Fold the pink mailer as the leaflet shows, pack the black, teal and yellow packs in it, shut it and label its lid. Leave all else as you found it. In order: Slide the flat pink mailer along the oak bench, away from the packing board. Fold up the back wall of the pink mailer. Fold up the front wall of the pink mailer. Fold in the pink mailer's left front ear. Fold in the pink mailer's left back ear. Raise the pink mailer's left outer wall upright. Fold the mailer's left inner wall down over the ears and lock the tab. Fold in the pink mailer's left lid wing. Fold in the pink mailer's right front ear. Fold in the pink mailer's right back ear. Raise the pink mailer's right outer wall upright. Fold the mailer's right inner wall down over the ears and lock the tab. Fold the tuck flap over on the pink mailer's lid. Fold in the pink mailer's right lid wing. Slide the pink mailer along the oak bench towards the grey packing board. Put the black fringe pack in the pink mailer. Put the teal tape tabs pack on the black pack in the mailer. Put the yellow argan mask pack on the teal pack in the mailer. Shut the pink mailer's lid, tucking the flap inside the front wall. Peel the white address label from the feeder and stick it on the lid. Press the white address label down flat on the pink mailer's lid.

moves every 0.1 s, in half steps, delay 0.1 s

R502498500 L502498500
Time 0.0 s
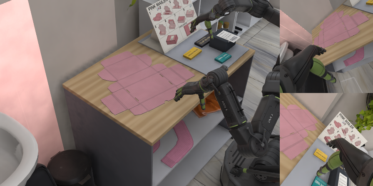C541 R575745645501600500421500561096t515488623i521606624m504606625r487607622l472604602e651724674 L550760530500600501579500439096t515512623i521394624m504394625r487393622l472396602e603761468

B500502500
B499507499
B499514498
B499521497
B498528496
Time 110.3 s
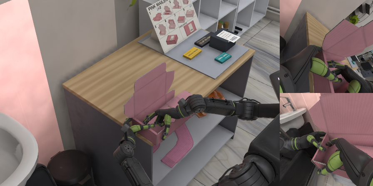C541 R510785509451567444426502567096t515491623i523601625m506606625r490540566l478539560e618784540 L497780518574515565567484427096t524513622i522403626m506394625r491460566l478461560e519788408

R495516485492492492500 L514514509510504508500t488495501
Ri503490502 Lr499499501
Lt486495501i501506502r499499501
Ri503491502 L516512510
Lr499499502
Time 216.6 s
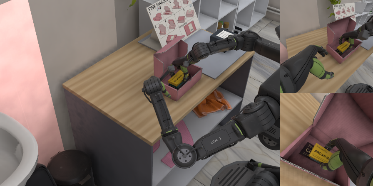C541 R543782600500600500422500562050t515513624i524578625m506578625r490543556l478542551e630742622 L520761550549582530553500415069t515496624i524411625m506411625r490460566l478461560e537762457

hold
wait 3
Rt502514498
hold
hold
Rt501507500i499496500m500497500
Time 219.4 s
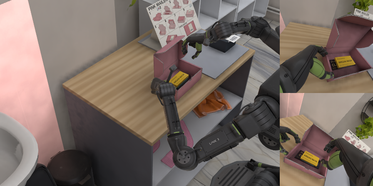C541 R555740599479597508423478560025t516530622i523570625m506570623r490540564l479539558e639724627 L525775574548563561582493443070t516497624i525412625m506411625r490460566l478461560e541776463

R494420538496500509500m500508502e512466501 L504518499
R470444553492500500500e499474494
R445472566488498491500e481488484 L503516503t496500500
R431492571485498486500e463490471 Li497499500
R428496568485500486500 Lt495499500
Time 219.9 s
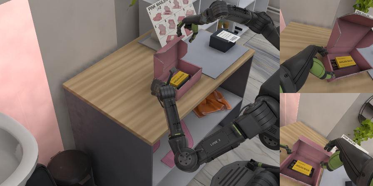C541 R547727611480598501422484561046t515516624i524577625m506577625r490540566l479539559e639719626 L525775573548563561582493443070t518497624i526411625m506411625r490460566l478461560e541776463

R440496556488500489500 Li496499500
R471500530493500494500 Lt494498500
R494498511 Li495498500
R502498502 Lt493497500
Lt493497500i495498501
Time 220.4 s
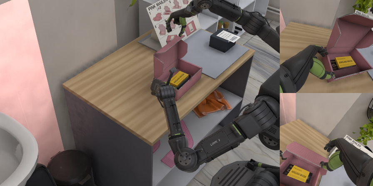C541 R537727620487599493421494561046t515516624i524577625m506577625r490540566l479539559e631716618 L525775573548563562582494443070t517497624i525412625m506411625r490460566l478461560e541776463

hold
Lt493497500
R500502502 Li496498500
hold
Lt497496500i498497499m500501500
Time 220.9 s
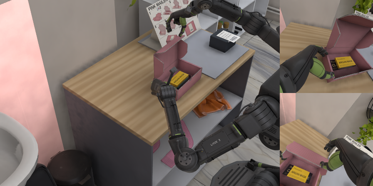C541 R537727620486599493421493562046t515516624i524577625m506577625r490540566l479539559e630716619 L525775573547563562582494443070t516496625i523411626m506411625r490460566l478461560e541776463

Lt499491500i499500500m500504500r500500498l501500498
Lt499485500i500503500m500506500r500500497l501500497
R500500502 Lt498487500m500504500r500500497
R499512504495500495500 Lt497491500i499503500m501500500r500500497l501500497
R499528506488500487500 Lt497494500i498502500m500498500r500500497
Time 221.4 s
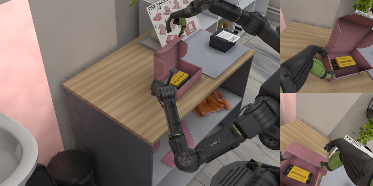C541 R537727620487599493421494561046t515516624i524577625m506577625r490540566l479539559e630716618 L525775573547563562582493443066t519494625i525411626m506416625r490460563l479461557e541776463

R499538506487500483500 L505514503496502501500t496496500m500497500r500500497l500500498
R497540505487498483500 Lt496497500i498501500r500499498l500499498
R499538506489500485500 Lt496498500m500498501l500499499
R502540502490500488500 Li499500500r500499501l500500501
R502540502492500490500t500501500 Lt496499500m500499500r500500502
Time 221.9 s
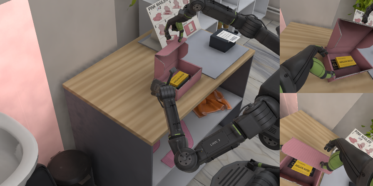C541 R537737620501598482422512561047t515515624i524577625m506577625r490540566l479539559e626718614 L525775573547563561582494443068t519495625i525411626m506413625r490459560l479460554e541776463

R502540500492500490500 Lm500499500r500500503l500500502
R514536491494500490500 Ll500500502
R531528478498500491500t499502500 Lr500500502
R541522472508500502500 L507514504t496499500
R541522472518500512500e551528554 Li498499500l501500501
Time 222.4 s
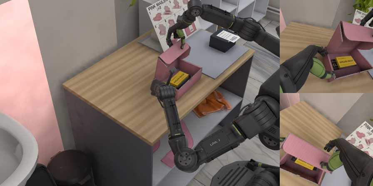C541 R541746617509597477423521560047t515516624i524577625m506577625r490540566l479539559e625723615 L525776573547563561582494443069t519495625i525411625m506412626r490459563l478460557e541776463

R539520474524500520500t500502501 Lr500500501
R534518475525498524500 Lt496500500
R532520476525498524500
R529522478525500524500m500499500
R529524480523502524500
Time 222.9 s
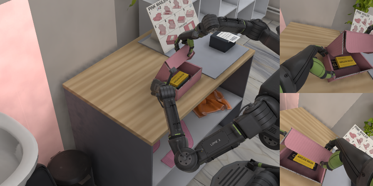C541 R550752610488599502422489561046t515517625i524578625m506578626r490540566l479539559e639731629 L525775573547563561582494443069t519495625i525411625m506412626r490459564l479460558e541776463

R529528480525500524500i500499500
R527530481525500524500t499500499
R524530483525502526500m500498499
R522532484523502526500e512522509 Ll500501501
R521534486523500526500
